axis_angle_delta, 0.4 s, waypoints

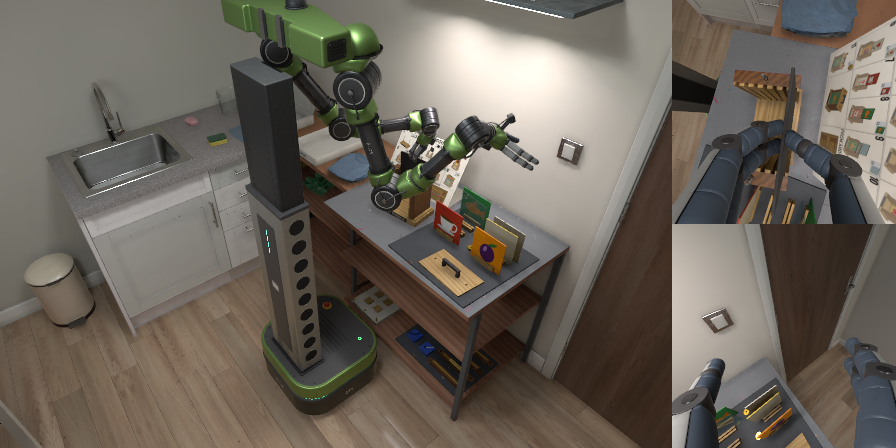R 472 -559 559, 71 -50 -50, -57 -82 0, 126, tips 0 -75 146, 12 74 147, -12 74 147. L 562 -19 258, -20 32 -93, 97 17 -15, 0, tips 0 7 144, 12 -7 146, -12 -7 147. Base. Camera -748 -1258 1331, 45 64 -63, 80 -60 -4

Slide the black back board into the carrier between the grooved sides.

right position: 0.0 0.0 0.0
left position: 0.0 0.0 -6.6; rotation: 0.17 0.54 0.82 0.1; thumb: 0.0 -2.6 -1.5; index: 0.0 2.6 -1.6; middle: 0.0 2.7 -1.6
base: 0.0 0.0 0.0
